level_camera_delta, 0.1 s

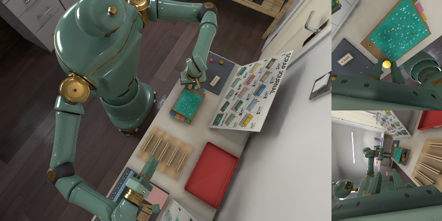R -49 697 25, 46 21 86, 24 90 -35, 30. L 121 824 396, 0 100 0, -100 0 -8, 24. Base. Camera 920, 0 95 31, 100 0 0

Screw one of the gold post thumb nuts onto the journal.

R500500500 L500505505500500500492 B500500500
